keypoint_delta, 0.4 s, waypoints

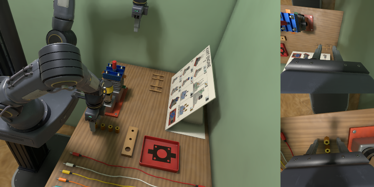R -125 774 619, 0 100 0, 19 0 98, 63. L 34 489 1025, 0 100 0, 19 0 98, 36. Base. Camera 1623, 7 68 73, 99 -10 0

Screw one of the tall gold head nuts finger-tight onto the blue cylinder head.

R499509500507499532495499469 L500500500 B500500500
